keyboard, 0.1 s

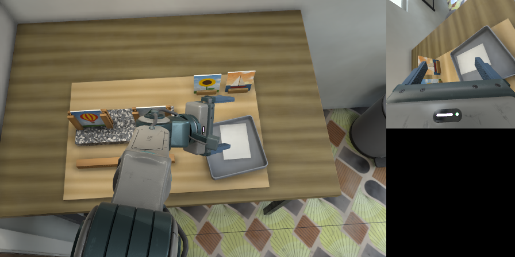R 83 773 320, 71 60 36, -6 57 -82, 105. Base. Camera 893, 0 93 37, 100 0 0

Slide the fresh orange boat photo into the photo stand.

> d5 r4 w15 k3 q1 l1 x40
